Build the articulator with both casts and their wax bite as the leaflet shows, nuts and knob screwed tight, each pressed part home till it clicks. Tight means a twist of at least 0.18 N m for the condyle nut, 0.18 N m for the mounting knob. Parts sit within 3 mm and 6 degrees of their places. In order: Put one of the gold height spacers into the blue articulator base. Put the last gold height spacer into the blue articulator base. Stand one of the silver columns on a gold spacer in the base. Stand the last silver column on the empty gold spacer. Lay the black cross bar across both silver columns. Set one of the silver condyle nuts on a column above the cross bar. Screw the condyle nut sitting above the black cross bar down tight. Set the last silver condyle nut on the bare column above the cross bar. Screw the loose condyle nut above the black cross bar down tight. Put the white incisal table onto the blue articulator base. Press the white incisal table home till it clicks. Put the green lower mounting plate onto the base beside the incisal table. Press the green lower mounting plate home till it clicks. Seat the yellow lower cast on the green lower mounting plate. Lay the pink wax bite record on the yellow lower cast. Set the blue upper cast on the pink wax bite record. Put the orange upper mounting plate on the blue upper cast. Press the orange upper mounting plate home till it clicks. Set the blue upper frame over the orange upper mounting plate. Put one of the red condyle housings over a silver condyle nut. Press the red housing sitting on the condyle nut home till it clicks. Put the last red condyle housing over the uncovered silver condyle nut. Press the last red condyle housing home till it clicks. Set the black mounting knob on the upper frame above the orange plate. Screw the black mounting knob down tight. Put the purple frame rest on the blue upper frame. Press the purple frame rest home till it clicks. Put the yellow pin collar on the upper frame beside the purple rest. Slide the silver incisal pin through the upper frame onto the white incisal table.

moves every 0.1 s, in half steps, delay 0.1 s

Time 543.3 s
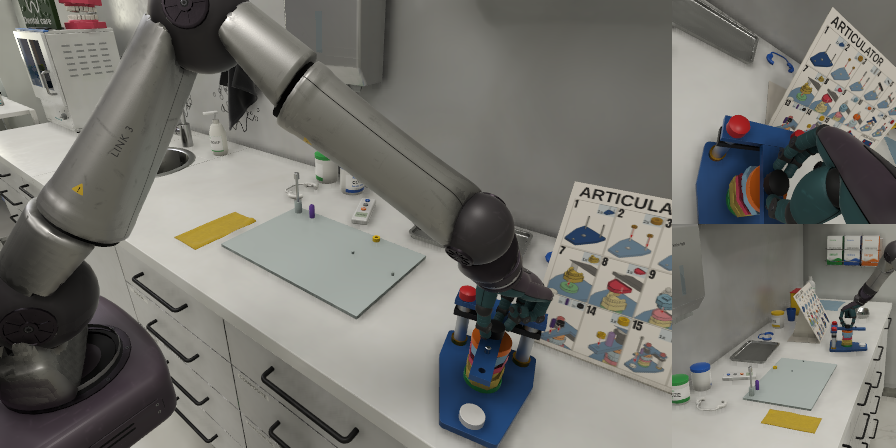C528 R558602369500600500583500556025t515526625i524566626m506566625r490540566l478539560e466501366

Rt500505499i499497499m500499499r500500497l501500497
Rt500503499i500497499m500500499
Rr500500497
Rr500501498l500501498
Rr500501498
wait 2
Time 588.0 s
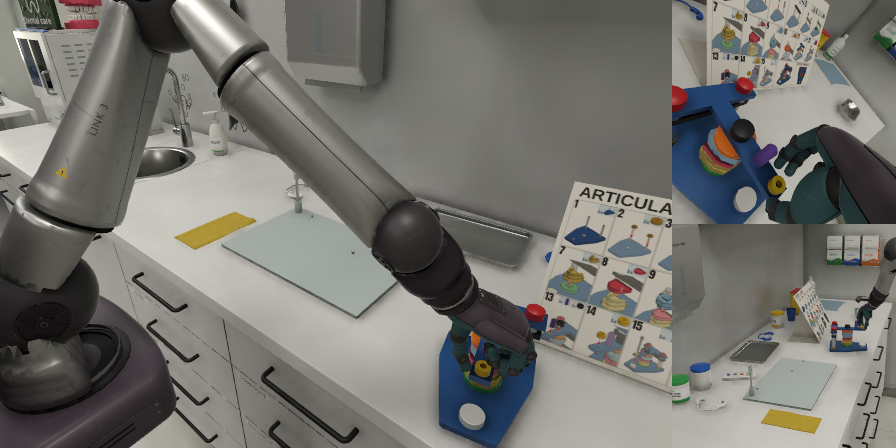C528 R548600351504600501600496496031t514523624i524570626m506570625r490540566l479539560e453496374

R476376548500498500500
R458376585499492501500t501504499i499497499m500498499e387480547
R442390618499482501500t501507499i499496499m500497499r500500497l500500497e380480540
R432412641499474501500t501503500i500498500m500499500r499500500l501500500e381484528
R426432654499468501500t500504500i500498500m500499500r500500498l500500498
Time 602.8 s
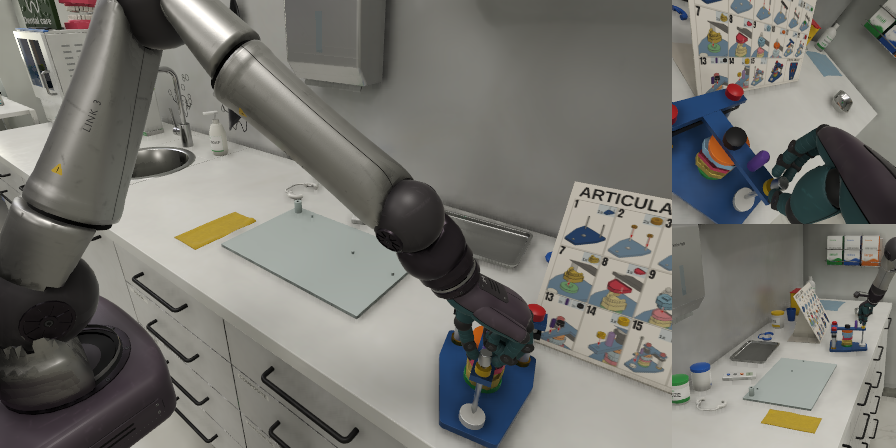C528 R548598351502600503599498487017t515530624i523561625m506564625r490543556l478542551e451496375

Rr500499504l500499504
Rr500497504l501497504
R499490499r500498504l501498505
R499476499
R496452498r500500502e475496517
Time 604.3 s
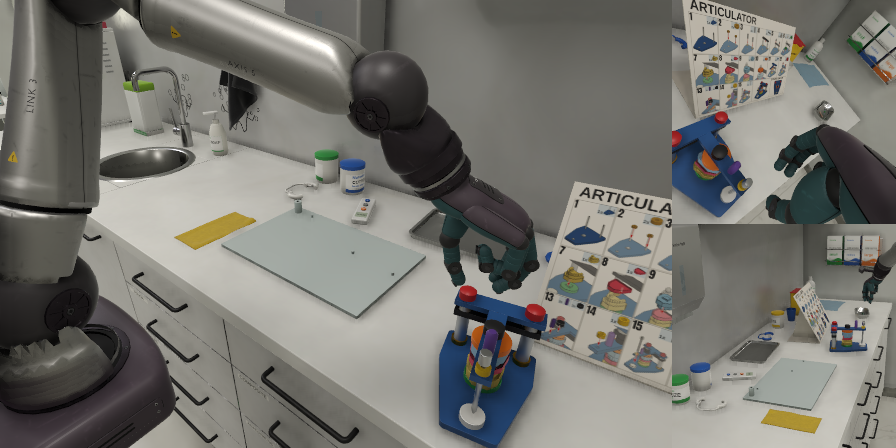C528 R540567350502600503599498487027t515525624i523567625m506568625r490540566l478539560e431489377

hold
R513520499i501501500
R525542501499500501500
R537574502497500503500
R537596502497500503500
R531606502497500503500
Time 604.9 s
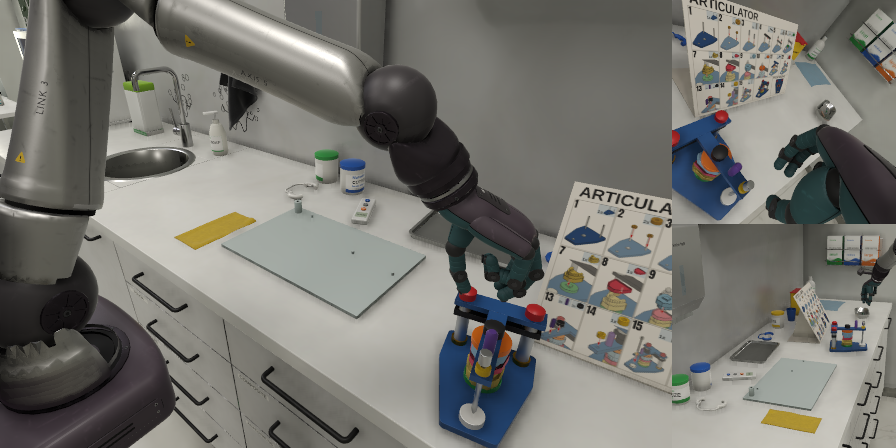C528 R544573351501600502599499487028t515525624i524568625m506568625r490540566l478539560e439492379

R521604500497500503500
R511596498e555526505
R504586499
R500568497
R499550499
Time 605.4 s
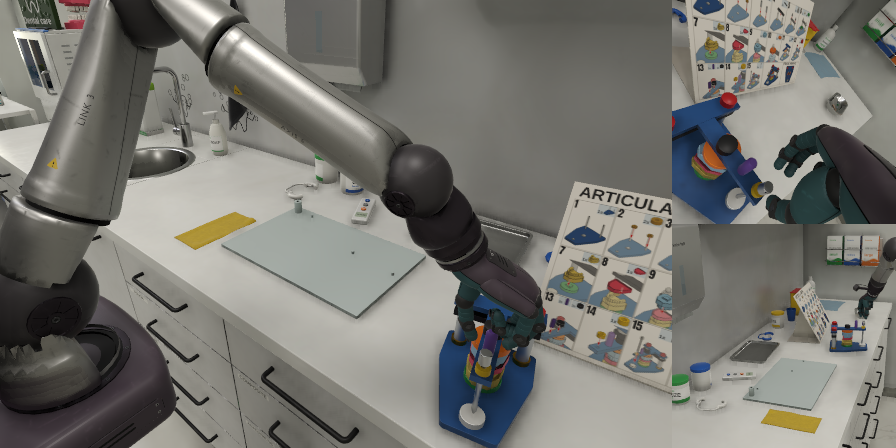C528 R548592351500600500599500488028t515525624i524568625m506568625r490540566l478539560e450496379

R497528497
R499514499
hold
Rt500505500i500496500m500495500
hold
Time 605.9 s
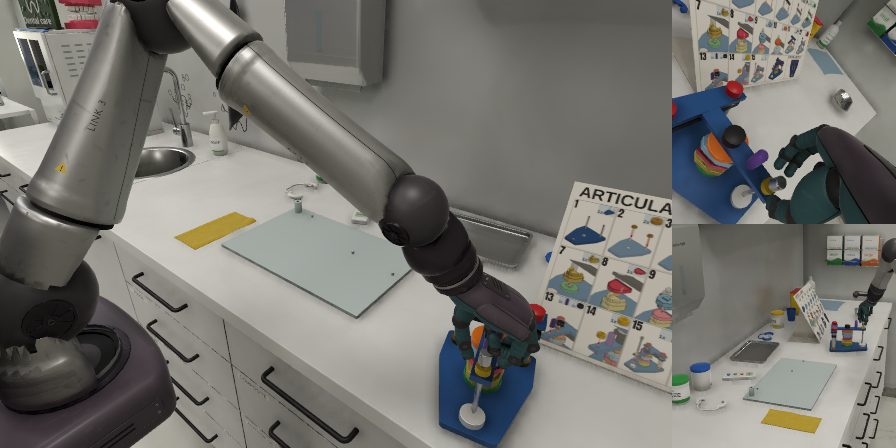C528 R548597351500600500599500487028t515525624i524568625m506568625r490540566l478539560e452497378

Rm500495500
Rt500504500i500496500m500495500
Ri500496500m500495500
Rt500503500i500496500m500495500
Rt500504500i500496500m500495500
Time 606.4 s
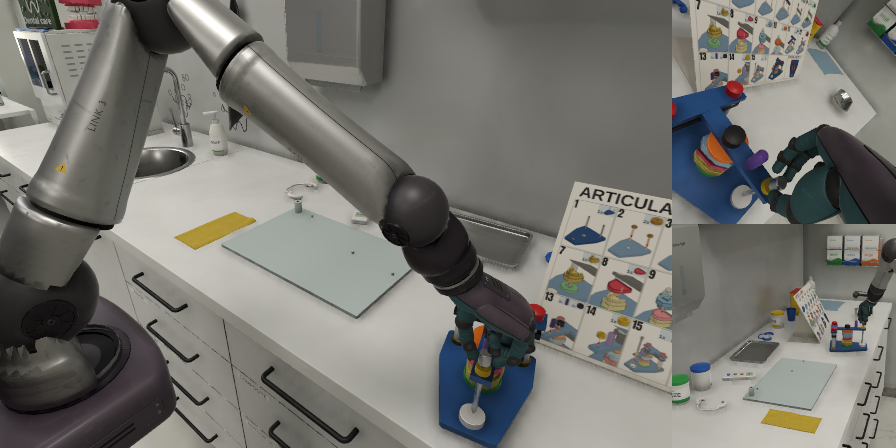C528 R548597351500600500599500487013t515532624i524562625m506560625r490540566l478539560e452497378

Ri500496500
Rt500499500i500496500m501500500
Rt500503499i499500500m500498499
Rt500508498i499499499m500496498r500501498l501500498
Rt500510497i499498499r500500497
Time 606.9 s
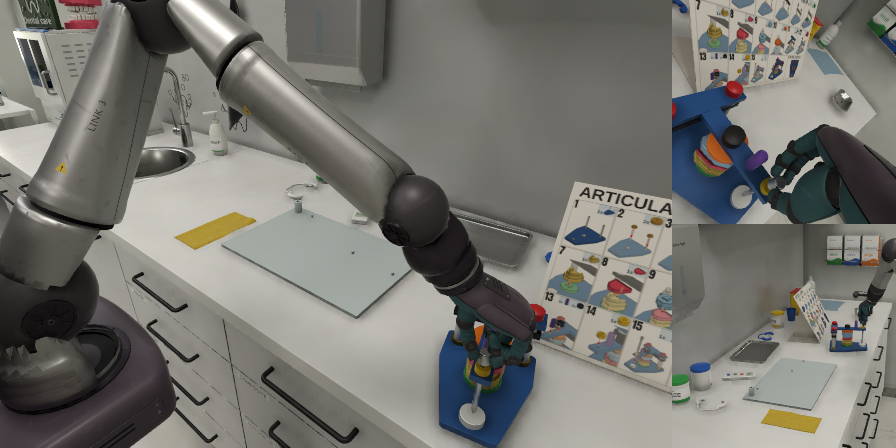C528 R548597351500600500599500487010t515533624i524559625m506557626r490540566l478539560e452497378

Rt500508498r500500497l501500497
Rt500508498i499496499m500495498r500500497
Rr500500497l501500497
Rr500500497
Rr500500497l500500498
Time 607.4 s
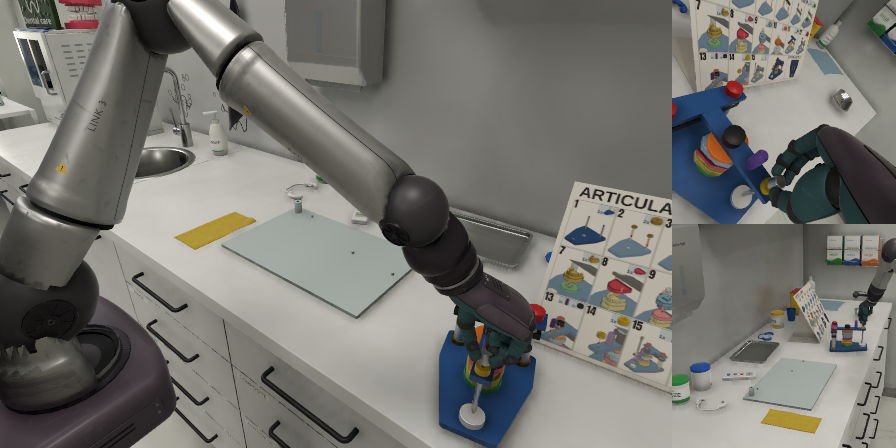C528 R548597351500600500599500487008t515534624i524559625m507557625r490540561l479539556e452497378

Rt500509497r500501497l500500498
Rl500500498
R497494500i499496499r500501498l500501498
R497470500
R499440499t500509497i499495498r499501498l500501499
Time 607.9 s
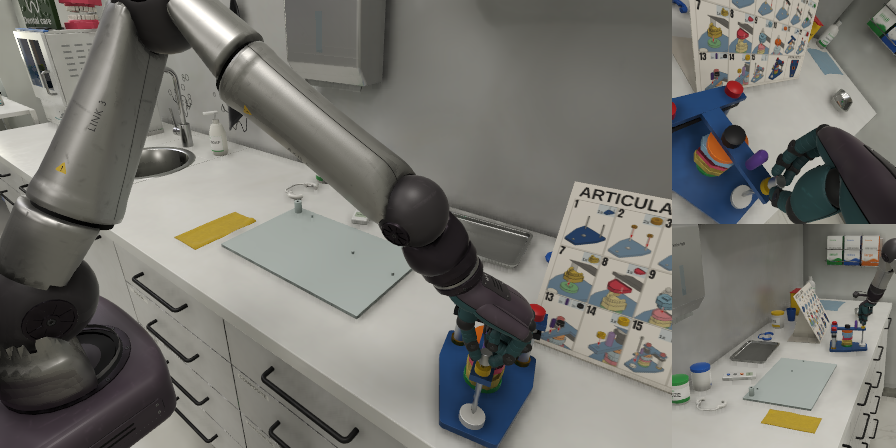C528 R548597351500600500599500488008t516535624i524559625m507557625r490541558l479540553e451497379

R499416499m499494497l500501499
R499410499
R497432497t501511497r500502499l500501499
R499460499m500495498
hold
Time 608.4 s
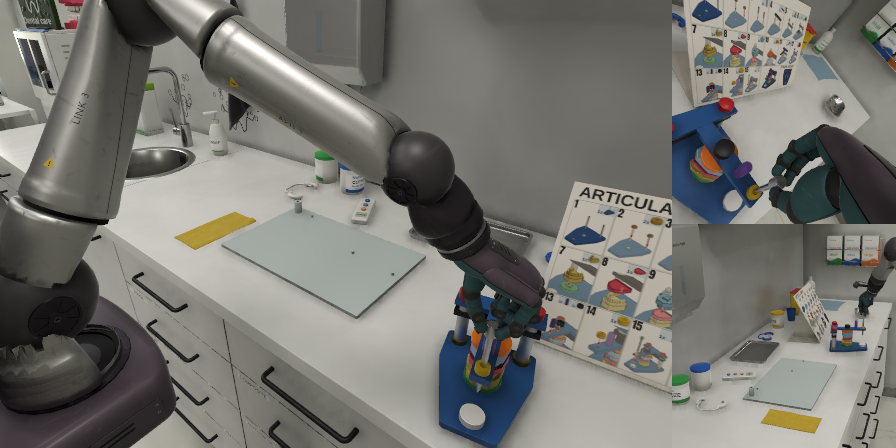C528 R548584351500600500599500488008t516535624i523559625m506556625r490542556l478541551e445495380

Rt500510497
hold
hold
R499502496
R499508496
R499526496e514506504
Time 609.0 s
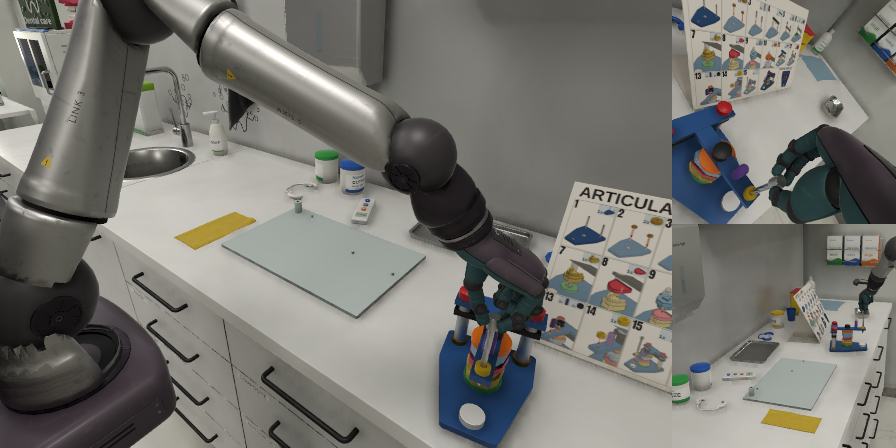C528 R548583351500600500599500487008t516535624i524559625m506556625r490543556l478542551e445495380

R499542499
R499556499
R497560497
R497554497
R497542497
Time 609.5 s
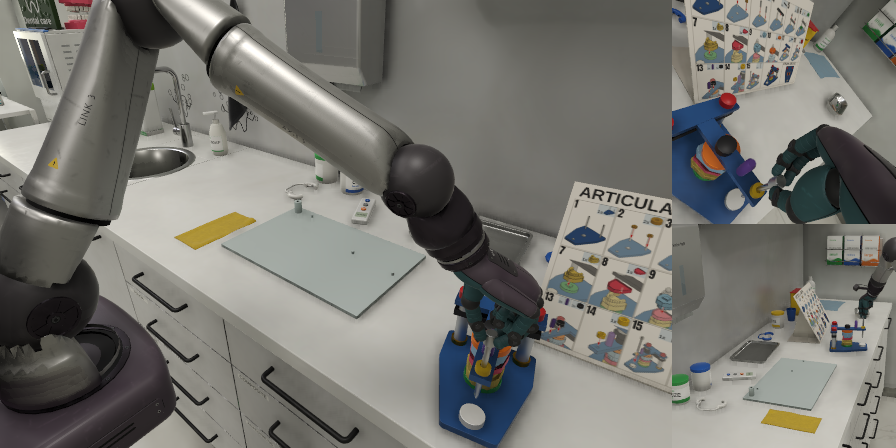C528 R548592351500600500599500488008t516535624i524559625m506556625r490543556l478542551e449496379

R499532499
R499524499
hold
hold
hold
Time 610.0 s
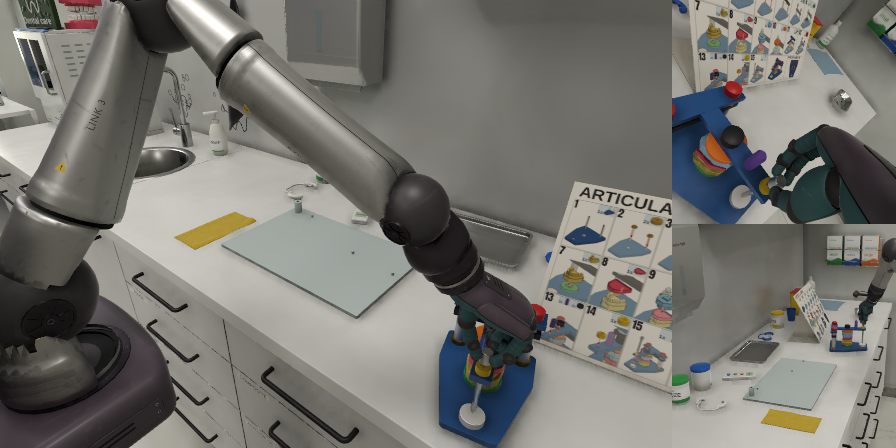C528 R548597351500600500599500487008t516535624i524559625m506556625r490543556l478542551e452497378

Rt499506498i500496499m500496498
hold
hold
Rt499506498i499497499m500497499
Rt500503500i500499500m500499500
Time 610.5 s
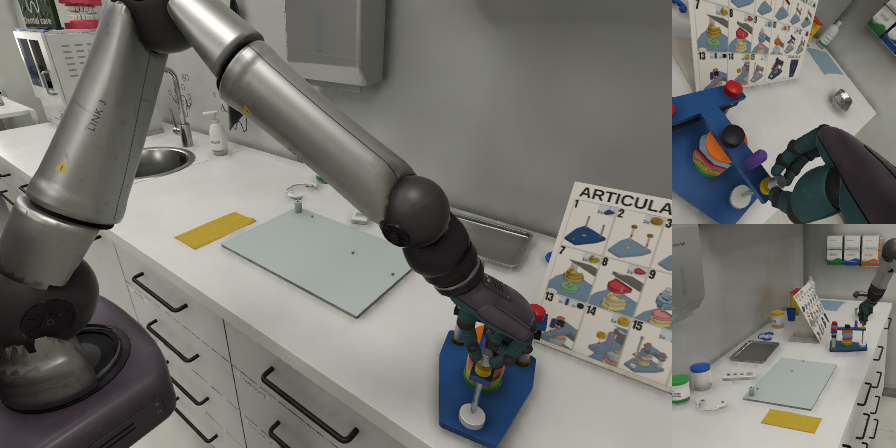C528 R548597351500600500599500487008t515534624i524559625m506556625r490543556l478542551e452497378

Rt500499500i500501500m500501500
Rt500497500i500503500m500503500
Rt500496500i500505500m500505500
Rt500491500i500509500m500512500r500498504l500499503
Rt500494500i500506500m500509500r500499504
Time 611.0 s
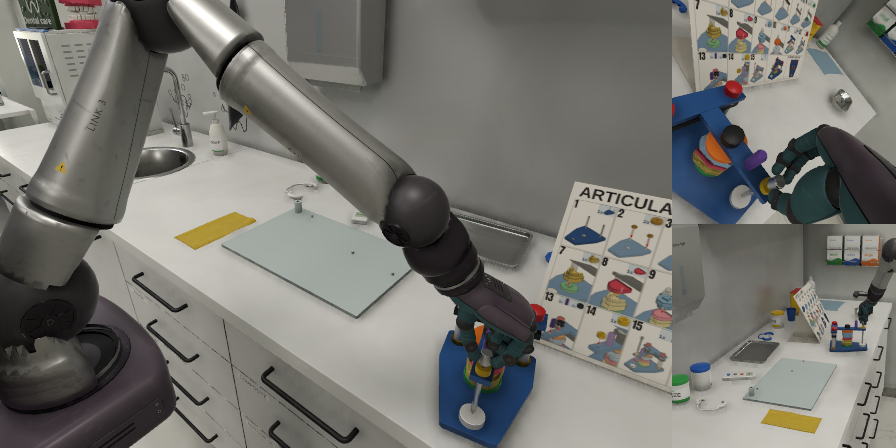C528 R548597351500600500599500487016t515531624i524563625m506561626r490543556l478541551e452497378

Rr500498507l501498506
hold
Rr500500504l500500503
Rr500500502l500500502
R499488499r500500502
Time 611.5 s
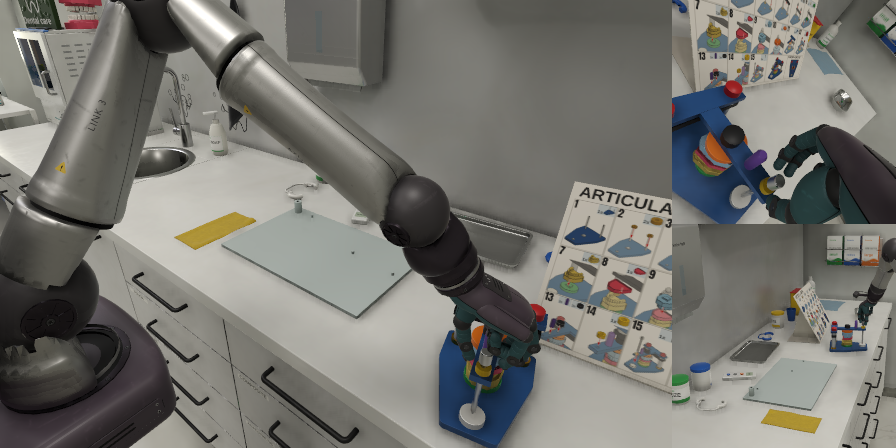C528 R548597351500600500599500487027t515525624i524568625m506568626r490541564l478540558e452497378

R499472499
R496444498r500500502l501500501
R493418498
R480392496e438480512
R468376494
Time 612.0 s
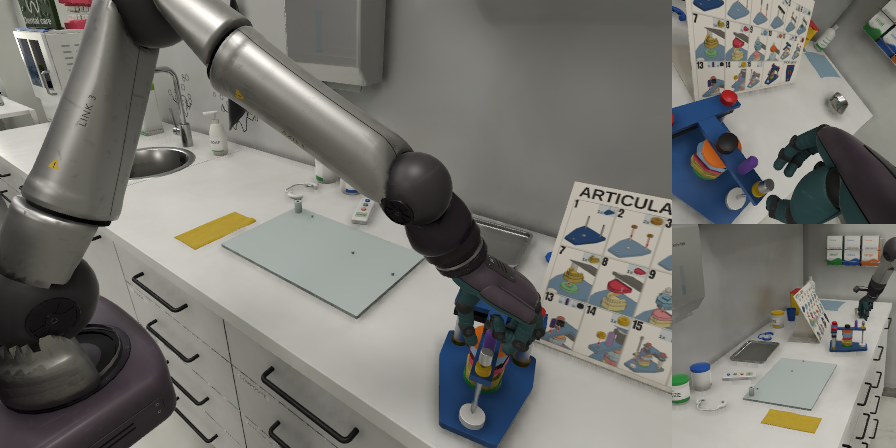C528 R547587351500600500599500488028t515525624i524568625m506568626r490541566l479539559e446495379

R459374493
R456384493
R466416492
hold
R492480497
